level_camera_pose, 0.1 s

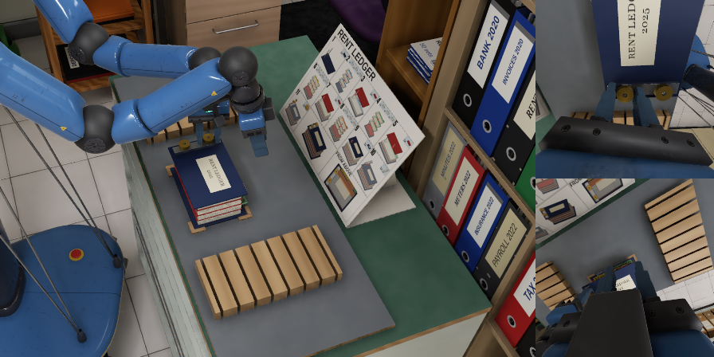R 36 1069 1032, 22 97 3, 9 1 -100, 34. L -85 1190 1165, 0 100 0, -99 0 -16, 31. Base. Camera 1309, 4 75 66, 100 -5 0
R509767508522597503509501400034 L479797541500600500401500484031 B500500500

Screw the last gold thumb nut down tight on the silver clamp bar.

L479798541500600500406500465000
